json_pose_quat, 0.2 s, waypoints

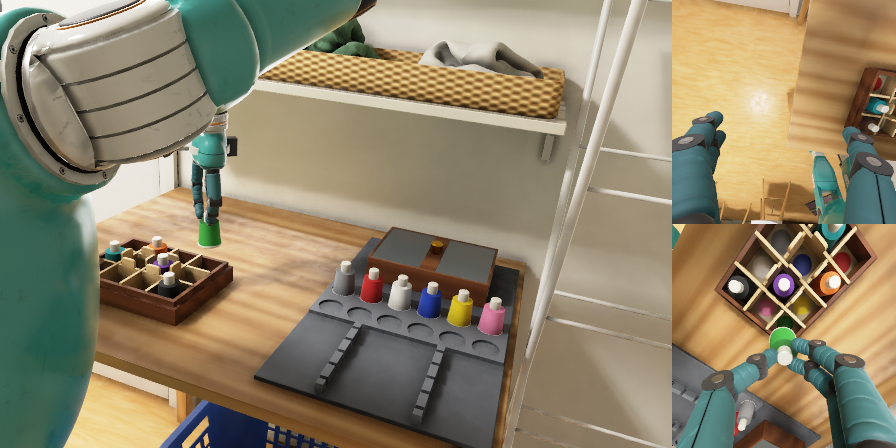R 472 -70 142, 2 2 -100, 76 65 3, 11, tips 0 -15 145, 12 16 147, -12 10 146. L 441 327 209, 0 0 -100, 0 -100 0, 126, tips 0 75 145, 12 -74 147, -12 -74 147. Base. Camera -318 -494 498, 90 22 -38, 27 -96 8
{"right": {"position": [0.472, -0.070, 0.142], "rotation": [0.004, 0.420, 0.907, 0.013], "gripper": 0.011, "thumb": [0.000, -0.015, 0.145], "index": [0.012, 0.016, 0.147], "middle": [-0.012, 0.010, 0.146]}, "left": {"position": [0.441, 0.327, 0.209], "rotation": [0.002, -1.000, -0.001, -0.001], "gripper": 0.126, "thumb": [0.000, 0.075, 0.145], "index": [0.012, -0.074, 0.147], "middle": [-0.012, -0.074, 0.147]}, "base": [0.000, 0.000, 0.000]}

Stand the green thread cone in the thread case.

{"right": {"position": [0.472, -0.063, 0.136], "rotation": [0.004, 0.420, 0.907, 0.015], "gripper": 0.000, "thumb": [0.000, -0.006, 0.142], "index": [0.012, 0.006, 0.143], "middle": [-0.012, 0.006, 0.144]}, "left": {"position": [0.441, 0.327, 0.210]}}
